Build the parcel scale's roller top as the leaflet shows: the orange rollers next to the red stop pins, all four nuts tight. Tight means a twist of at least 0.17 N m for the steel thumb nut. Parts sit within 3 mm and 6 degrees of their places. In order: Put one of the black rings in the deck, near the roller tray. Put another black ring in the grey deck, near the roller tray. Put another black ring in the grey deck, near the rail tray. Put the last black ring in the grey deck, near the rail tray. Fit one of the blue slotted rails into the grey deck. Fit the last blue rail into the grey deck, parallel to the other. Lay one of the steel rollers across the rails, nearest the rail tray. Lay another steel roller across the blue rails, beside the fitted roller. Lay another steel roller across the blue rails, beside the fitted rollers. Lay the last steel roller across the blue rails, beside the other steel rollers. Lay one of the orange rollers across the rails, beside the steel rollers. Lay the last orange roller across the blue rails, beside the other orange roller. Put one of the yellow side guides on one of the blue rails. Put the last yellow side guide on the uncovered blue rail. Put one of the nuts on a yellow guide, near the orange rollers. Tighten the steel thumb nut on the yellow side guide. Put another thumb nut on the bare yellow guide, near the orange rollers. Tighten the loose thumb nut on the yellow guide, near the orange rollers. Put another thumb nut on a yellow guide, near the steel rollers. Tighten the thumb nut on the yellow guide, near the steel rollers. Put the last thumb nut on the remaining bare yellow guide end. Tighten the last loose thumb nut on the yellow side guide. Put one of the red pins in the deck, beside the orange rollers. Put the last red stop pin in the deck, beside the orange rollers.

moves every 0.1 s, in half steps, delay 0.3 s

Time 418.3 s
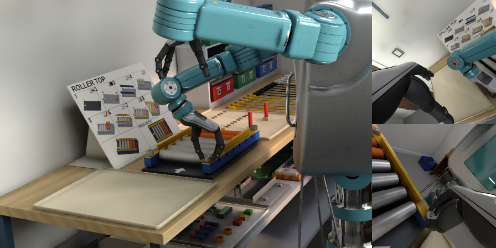C515 R508639675500600501596500473018t514530624i521563625m504562624e542575714 L496572642500600500595500468096t515512623i521394624m504394625e498527564

R502500499499608498500t505519494i499487496m500498499
R502500499497610500500t505521493i499486495m501497499
R502500499498610501500t505523491i499484494
R502500499498608501500t505524491m500496499e567504562
R502500499498608501500t505523491e567522542
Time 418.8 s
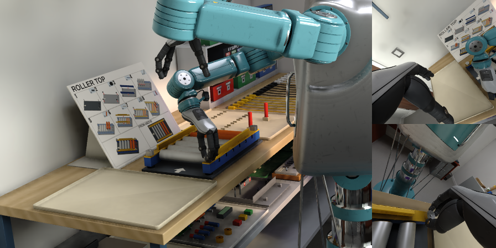C515 R508639675500600501542501409017t514531624i521563625m504561624e553580731 L496572642500600500595500468096t515512623i521394624m504394625e498527564

R502500496497608500500e574562509
R500500497498608501500t505522492e569580482
R500500497500610500500
R499500498501610502500t506521493i499485495
R499500498501610502500
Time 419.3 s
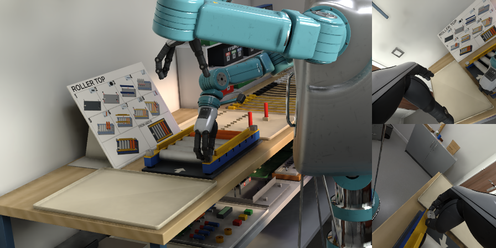C515 R508639675501600500439500421016t513531623i521563625m504561624e576591743 L497572642500600500595500468096t515512623i521394624m504394625e498527564

R499498498501610502500
R499498498501610502500t505520493m501498499
R497500500503610500500t505519493
R497498500502608499500i500486495
R497498500502594499500e467520404
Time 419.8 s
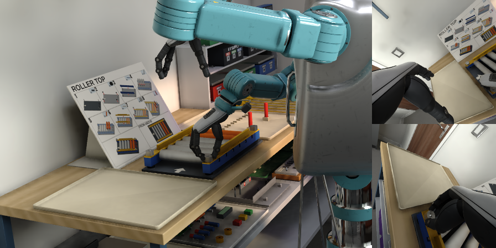C515 R508639675500600499400500507016t514531624i521564625m504561624e580607726 L497572642500600500595500468096t515512623i521394624m504394625e498527564

R496498498503578500500t505521493i499486495e478514409
R496496498503568500500e510524374
R499498498503548500500t506523492i499485495m500497499e521522386
R500498500502522499500
hold
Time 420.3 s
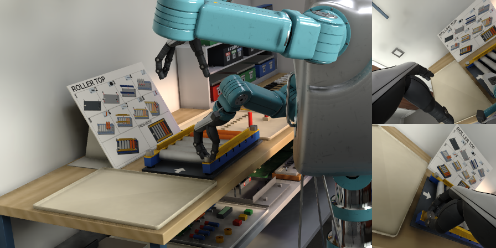C515 R508639675500600499438501579017t514530624i521563625m504561624e576615698 L497572642500600500595500468096t515512623i521394624m504394625e498527564

Rt506521493i499485495
hold
Rt503514496i499491497m500499499
R497500500502496499500t501503499i500498499m500499500
R497500500502486499500t500499500i500501500m500501500e498498517
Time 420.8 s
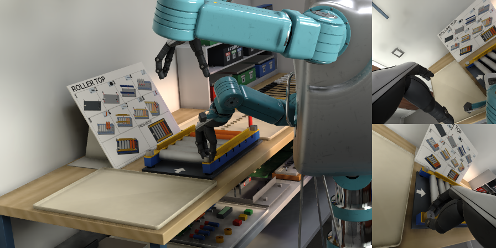C515 R508639675500600499451501587017t515530624i522563625m504561624e578616691 L497572642500600500595500468096t515512623i521394624m504394625e497527564

R499500498502468499500t500499500i500501500m500502500
R499500498500446500500t500499500i500502500m500503500e511498564
R500500500500420500500t500499500i500503500m500503500
R501500502500400500500t500497500i500503500m500503500e524488607
R502500499500390500500
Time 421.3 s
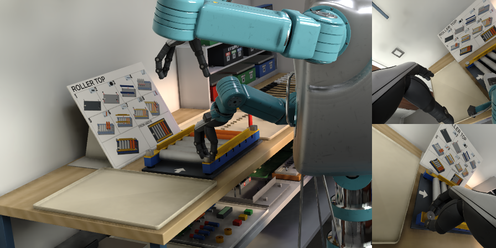C515 R508639675500600500434500575021t514528624i522565625m504563624e579616698 L496572642500600500595500468096t515512623i521394624m504394625e498527564

R502500499500388500500
R500500500500388500500i500501500m500502501
R500500500499388498500t501500500
R501500502499388498500i499501500m500502501
R501498502497390500500
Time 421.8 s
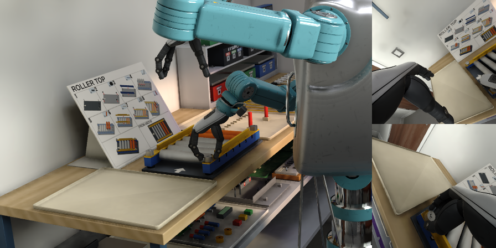C515 R508639675500600501400500499027t514525624i522568625m504566624e584612720 L497572642500600500595500468096t515512623i521394624m504394625e498527564

R498498501497390500500
R498500501500390500500
R498500501500388500500
R498500501499388498500
R499498498499388498500
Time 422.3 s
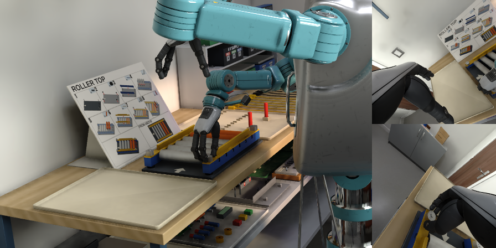C515 R508639675500600501455501411029t515525624i521569625m504568625e574594739 L497572642500600500595500468096t515512623i521394624m504394625e498527564

R499498498499388498500
R500498500500388500500
R500498500500390500500
R502500499502390499500e431454422
R500500497503388500500e436442426
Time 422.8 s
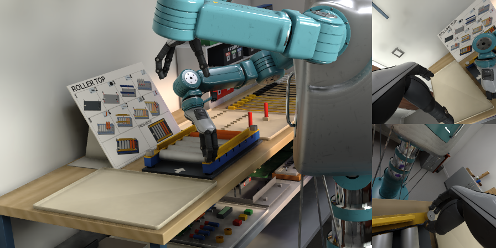C515 R508639675500600500543500410029t515525624i521569625m504568625e558588730 L497572642500600500595500468096t515512623i521394624m504394625e497527564

R497498500503388500500e447440430
R498498501503402500500e461454442
R500500503502444499500
hold
hold
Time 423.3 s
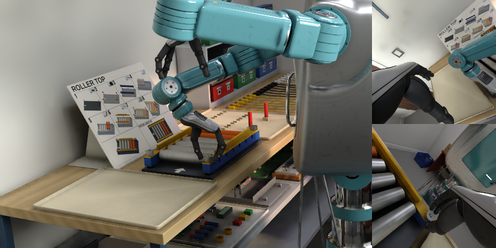C515 R508639675500600499600500494029t515525624i521569625m504568625e540574709 L497572642500600500595500468096t515512623i521394624m504394625e497527564

R500500500501500502500
hold
hold
R500500500500502500500m500499500
R500500500500504500500t500504500i500496500m500495500
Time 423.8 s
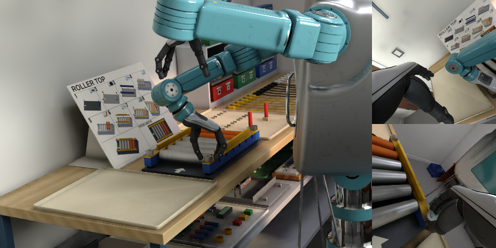C515 R508639675500600500600500503029t515525624i521569625m504568625e539573707 L497572642500600500595500468096t515512623i521394624m504394625e498527564

R500500500500508500500
R500500500500516500500t500504500i500496500m500495500
R500500500500532500500t500499500i500496500m500497500
R500500500500548500500t500504499i500498499m500499499
R500500500500572500500t502516496i500491497m500496498e519510548
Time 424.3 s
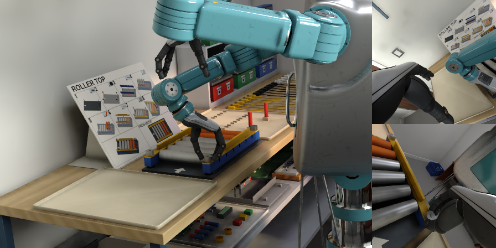C515 R508639675500600500600500498022t515528624i521565625m504564625e539573708 L497572642500600500595500468096t515512623i521394624m504394625e498527564

R500500500500592500500t503526491i499485494m500492496
R502500499497600500500t503527490i499483494m500491497
R502500499497602500500t503527490i499482494m501491497
R500498497499602498500e561518580
R499500498500602500500t503526490i499484494
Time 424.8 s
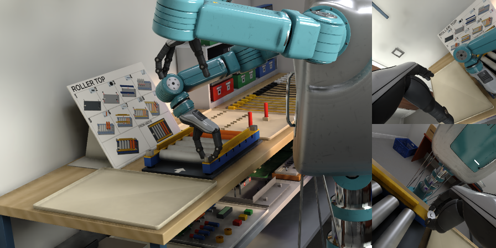C515 R508639675500600501581501441016t515531624i521563624m504561624e544576718 L496572642500600500595500468096t515512623i521394624m504394625e498527564

R499500498500602500500t503523491i499486495m500493497
R500500500498602501500t503520493i499488496m500494498
R500500500498602501500t503518494i499489496
R499500498497602500500t503517495i499490497m500495498e558518534
R499500498497600500500t502515495
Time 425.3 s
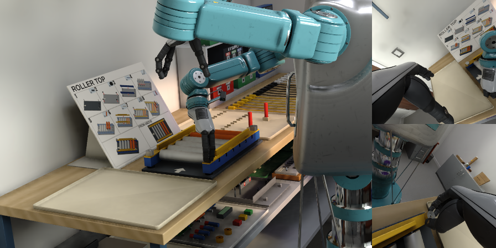C515 R508639675500600501502501400016t514531624i521562625m504561625e560581738 L497572642500600500595500468096t515512623i521394624m504394625e498527564

R499500498497598500500i499491497m500496498e543544497
R499500498500588500500t502514496m501496498
R497498500500578500500t503516495i500490497
R498500501500570500500t503518494i500489496m501494497
R498500501500568500500t504519494
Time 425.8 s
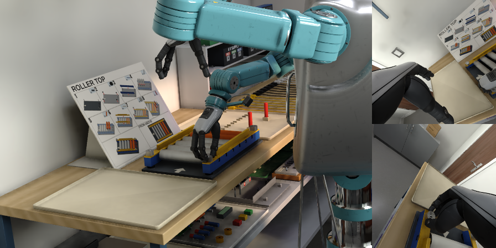C515 R508639675500600500423500436017t514530624i521563625m504561625e574587745 L497572642500600500595500468096t515512623i521394624m504394625e498527564

R498500501502570499500
R498498501503570500500t505520494i498488496
R498498501501568502500t506521493m500493497
R498500501500568500500e484530442
R500500503502568499500
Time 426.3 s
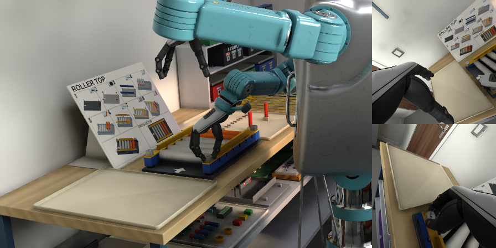C515 R508639675500600499400500494017t513530624i522562625m504562625e577598736 L497572642500600500595500468096t515512623i521394624m504394625e498527564

R500498503502568499500t508520493i499489496
R500498500500568500500
R499500498500568500500t510519494m500496499
R498498497501556502500
R496496495501542502500t514518494e522536400
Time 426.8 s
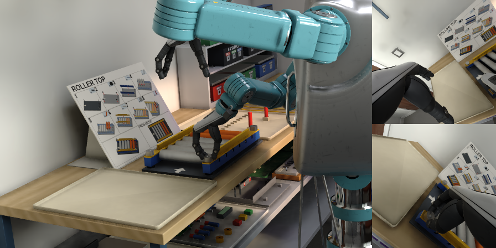C515 R508639675500600499415500553016t510531623i522562625m504560624e574607721 L497572642500600500595500468096t515512623i521394624m504394625e498527564

R497500500502536499500t513517495i498490497e540542384
R501502502500534497500t511517495i498492497e532528397
R500502500502522499500
Rt511516495m500496499
Rt508516495i499490497
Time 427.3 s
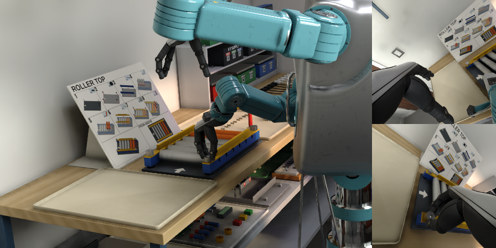C515 R508638675500600499448501585017t512530624i521563625m504561625e577615694 L497572642500600500595500468096t515512623i521394624m504394625e498527564

Rt504519494i500489496m500495498
Rt504520493i500488496
Rt502511497i499493498m501497499
Rt500501500i499500500m501500500
R498500501500496500500t500499500i499501500m500501500
R500500500500494500500t501498500i500502500m500502500
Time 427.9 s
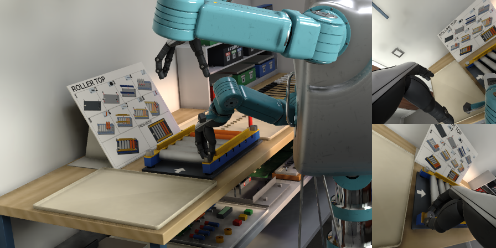C515 R508639675500600500451500587017t517530624i521563625m504561625e577615691 L497572642500600500595500468096t515512623i521394624m504394625e498527564

R500500500500484500500t501498500i500502500m500502500e501500524
R500502500500466500500t501498500i500503500m500503500
R500500500500446500500t500498500i500503500m500503500
R502500499500430500500i500501500
R502500499500422500500t499499500i500501500m500504500e525494582
R500500500499420498500t498499500e527490578
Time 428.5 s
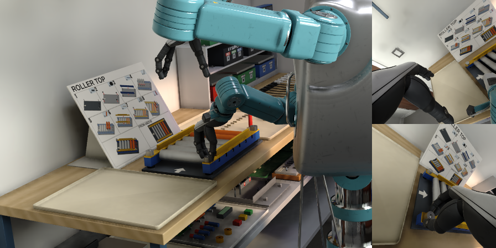C515 R508639675500600500440500580023t518527624i521566625m504564625e578615696 L497572642500600500595500468096t515512623i521394624m504394625e498527564

R500500500497418500500t498499500i500501500
R500500500498418501500t498499500
R501500502498434501500
R498498501498464501500
Ri500501500
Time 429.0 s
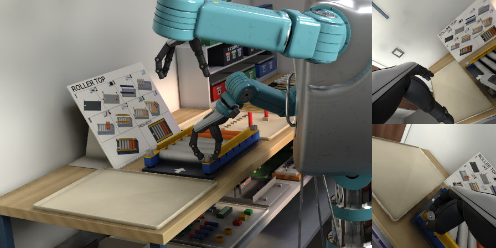C515 R508639675500600500401500516028t516525624i521568625m504569625e585612719 L497572642500600500595500468096t515512623i521394624m504394625e498527564

hold
hold
R501500502499504498500t500502500i500499500m500498500
Rt500505500i500493500m500495500
R500500500500506500500i500491500
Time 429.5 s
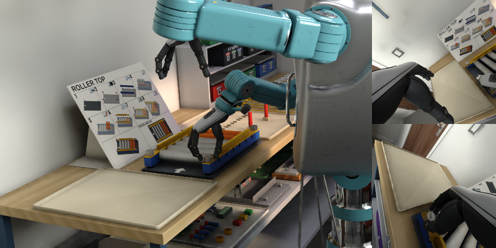C515 R508639675499600500400499492029t515525624i521569625m504569625e585611723 L497572642500600500595500468096t515512623i521394624m504394625e498527564

R500500500500510500500t500504500i500496500m500495500
R500500500500522500500t500499500i500501500m500495500
R500500500500536500500t501510497i500494498m500498499
R500502500500550500500t502521493i499486495m501496497
R499500498502558499500t502522493i499485495m501495497
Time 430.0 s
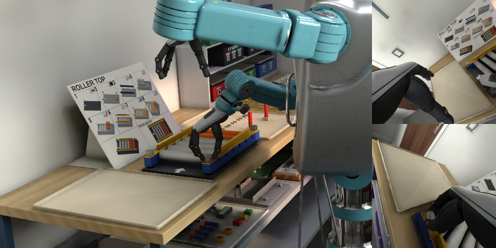C515 R508639675500600500400500497021t515528625i521564626m504564625e585611722 L497572642500600500595500468096t515512623i521394624m504394625e498527564

R498500501502564499500t503519494i499487496
R498500501500564500500t506522493i499485495m500493498e481510439
R498500501501564502500t509525491i499484494m500492497
R500500500503564500500t511528489i499482493
R500500500502564499500t513528489e474496439
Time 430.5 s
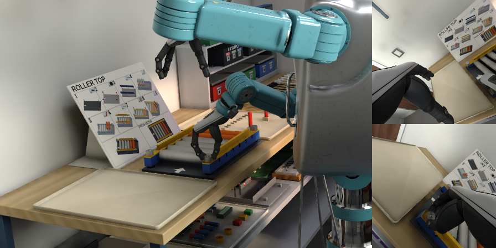C515 R508639675500600499409501541017t511530624i521562625m505562624e584616709 L497572642500600500595500468096t515512623i521394624m504394625e498527564

R501500502500560500500
R501500504500540500500t513527490i497484494m500491496
Rt514526490i497485494
Rt515525490i497486494
Rt516524491i497486495m500492497
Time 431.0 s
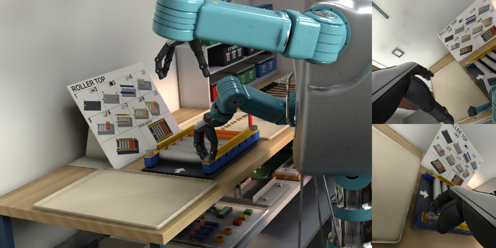C515 R508639675500600500445500584015t509531623i523560624m504563625e578616693 L496572642500600500595500468096t515512623i521394624m504394625e498527564

Rt516523492i497487495
Rt508512497i498493498m500496499
Rt498500500i500499500m501500500
Rt498500500i501500500m501501500
Rt499499500i500501500m500502500
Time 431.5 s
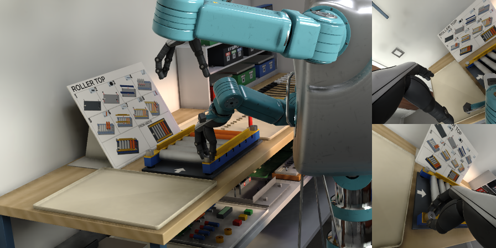C515 R508639675499600500451500587015t511531623i523560625m503562624e577615691 L497572642500600500595500468096t515512623i521394624m504394625e498527564

Rt500499499i500502499m500503499
Rt500498499i500502499m500503500
Rt503496500i499506500m500504501
Rt505496501i498506501
Rt505498501
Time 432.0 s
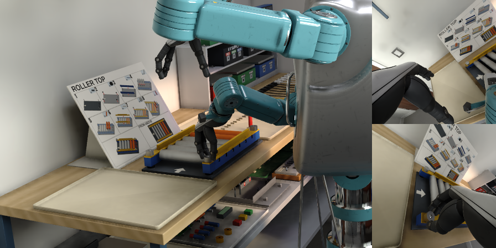C515 R508639675500600500451500587021t509528624i524563625m504564624e577615692 L497572642500600500595500468096t515512623i521394624m504394625e498527564

Rm500501500
R499490498500498500500t502500500m500501500e503502488
R499474498500494500500i499500500e507502472
R500464500500480500500e503500498
R498464507502456499500e498498547
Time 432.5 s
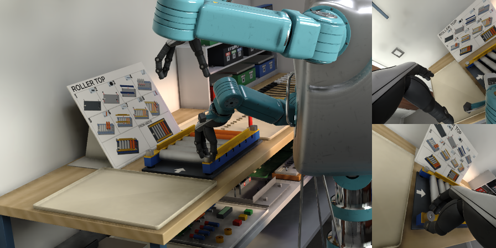C515 R508639675500600500451500587030t514524624i522569625m504568625e577615692 L497572642500600500595500468096t515512623i521394624m504394625e498527564

R492468513502436499500e500498573
R487476520500430500500e505496576
R483480523498430501500e508492577
R481486527500432500500e505482586
R479490531500440500500e503478583
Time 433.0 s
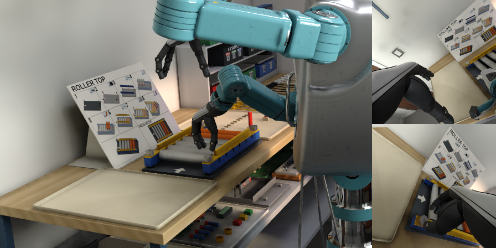C515 R507631676500600500428500570030t515524624i521569625m504569625e578615697 L497572642500600500595500468096t515512623i521394624m504394625e498527564

R477496535499454498500
R481498527497470500500
R489498516
R498500504
hold
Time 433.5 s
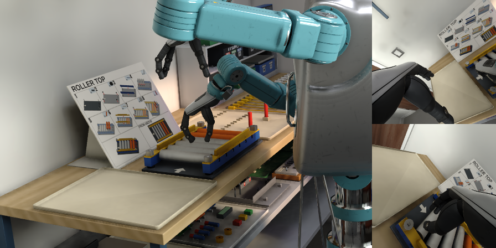C515 R502627684500600501402500521030t515524624i521569625m504569625e579611717 L497572642500600500595500468096t515512623i521394624m504394625e498527564

hold
B501498497
R500500500 B505490487
B511479472
B516468457
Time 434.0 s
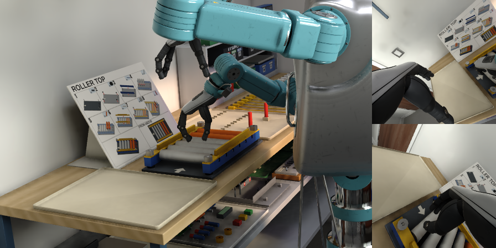C515 R500627686500600500401500515030t515524624i521569625m504569625e579610719 L497572642500600500595500468096t515512623i521394624m504394625e498527564

B519460446
B521453437
B523448431
B524446429
B524447429
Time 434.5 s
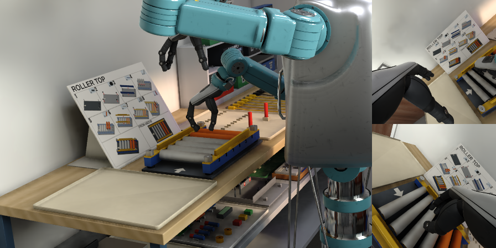C515 R508627717500600500404500529030t515524624i521569625m504569625e589610735 L498572674500600500589500454096t515512623i521394624m504394625e489527591

B523450433
B520456440
B517463450
B513472462
B509482476
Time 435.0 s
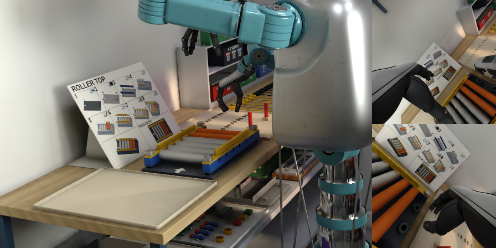C515 R533627770500600499415500553030t515524624i521569625m504569625e616610766 L512572731500600500574500433096t515512623i521394624m504394625e482527653

B504493490
hold
hold
R506520498 B500499499
R511542502500502500500
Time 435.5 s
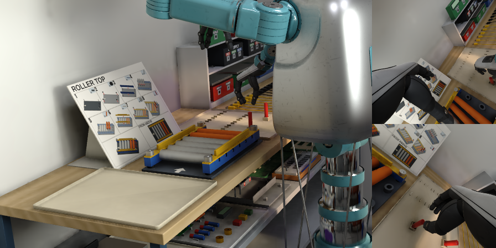C515 R546627788500600499421500562030t515524624i521569625m504569625e632610778 L522572752500600500567500426096t515512623i521394624m504394625e484527683

R510556500
R503558498
R499548498
R500534500
R501518502
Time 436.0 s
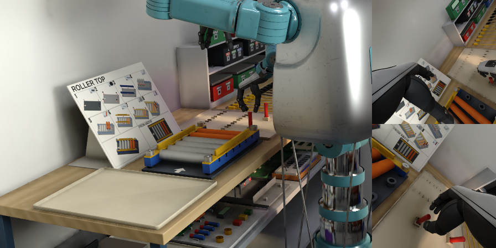C515 R548638787500600500422500562030t515524624i521569625m504569625e636613775 L522572751500600500567500425096t515512623i521394624m504394625e484527683

hold
hold
hold
R500500500
Rt500504500i500495500m500495500
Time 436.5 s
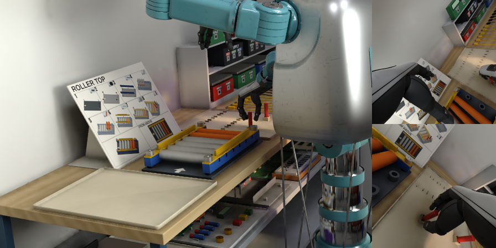C515 R548642787500600500422500562030t515524624i521569625m504569625e638613774 L522572751500600500567500425096t515512623i521394624m504394625e484527683

hold
Rt500504500i500494500m500495500
Rt500504500i500494500m500495500
Ri500494500m500495500
Rt500503500i500494500m500495500
Rt500503501i500494500m500495500
Rt500504501i500494500m500494500
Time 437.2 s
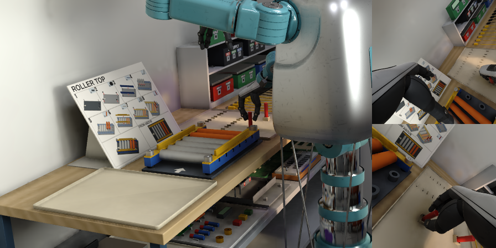C515 R548642787500600500422500562019t515529624i521562626m504563625e638613774 L522572752500600500567500425096t515512623i521394624m504394625e484527683

Rt500505500i500496500m500494500
Rt500500499i500499499m500494499
Rt500506498i500495498m500499499
Rt501511497i500493497
R500492500
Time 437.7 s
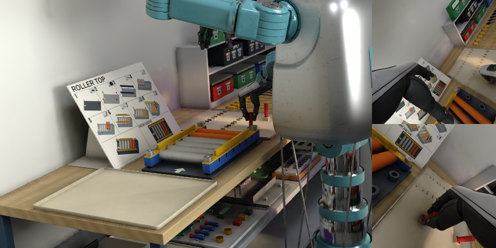C515 R548642787500600500422500562008t515532625i521555627m504555626e638613774 L522572751500600500567500425096t515512623i521394624m504394625e484527683

R500474500m501498499
R499454498500498500500m501497498
R495438496502496499500t501508498
R482428486502494499500
R463424471500492500500
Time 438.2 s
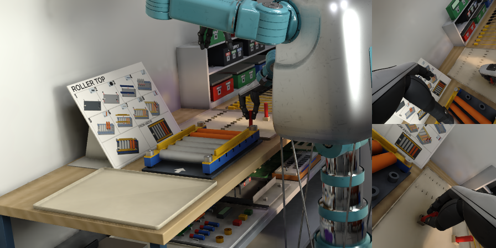C515 R548639787500600500422500562006t515534625i522554626m504555626e637613775 L522572751500600500567500425096t515512623i521394624m504394625e484527683

R438440452500488500500e422470517
R418466435500488500500e415456527
R411490429499488498500e414460510
R412506431499490498500t502510497i499493498e421476479
R425522441498490501500t502511497i499492498
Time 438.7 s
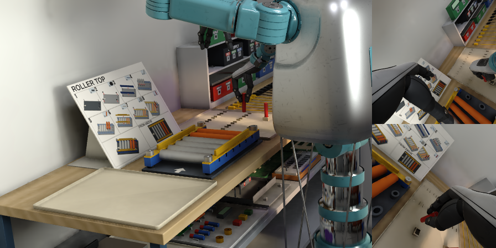C515 R538622780500600501417500556006t515534625i522554626m504555625e620606780 L522572751500600500567500425096t515512623i521394624m504394625e484527683

R446538456500492503500t502512497i499491497m500496499
R467546473500494503500
R483546488m500496498
R495534496
R500516500t502508498i498494498m500498499
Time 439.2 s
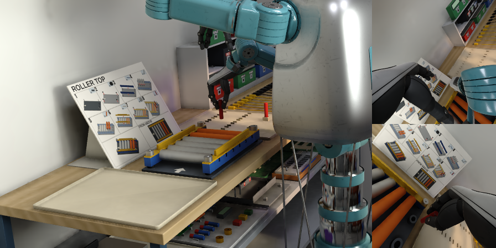C515 R520626765501600500413501549005t515534625i522554626m504555625e607603774 L522572751500600500567500426096t515512623i521394624m504394625e484527683

hold
hold
R500508503497500500500
R499516506493500498500
R499516506
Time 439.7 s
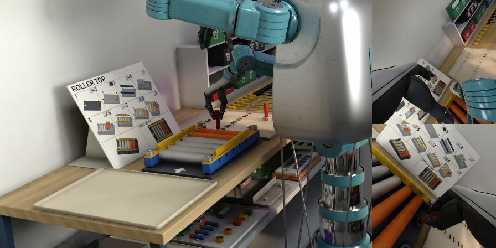C515 R518632764500600500412500548006t515534625i521554626m504555625e607604772 L522572751500600500567500425096t515512623i521394624m504394625e484527683

R500512503
R500508500
R500508500
hold
hold
